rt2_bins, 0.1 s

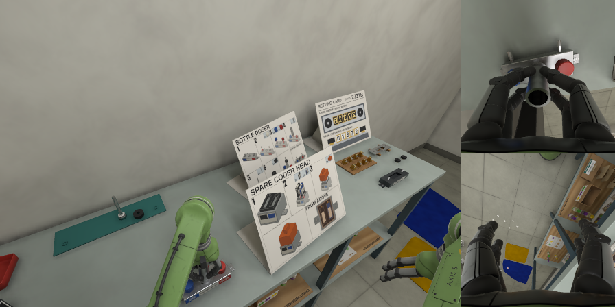R 402 -467 969, 0 0 -100, 57 82 0, 126, tips 18 -74 147, 18 74 147, -18 74 147, -18 -74 147. L 430 106 939, 0 0 -100, 34 -94 0, 5, tips 19 9 146, 18 -11 146, -18 -11 145, -18 11 145. Base. Head 4 36. Camera 120 5 1598, 81 6 -59, 7 -100 0

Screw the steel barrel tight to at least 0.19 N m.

0 128 128 128 128 128 128 0 128 128 128 128 128 128 128 128 128 128 128 128 128 128 128 128 128 128 255 128 131 129 128 125 130 128 125 129 128 132 129 128 128 128 128 128
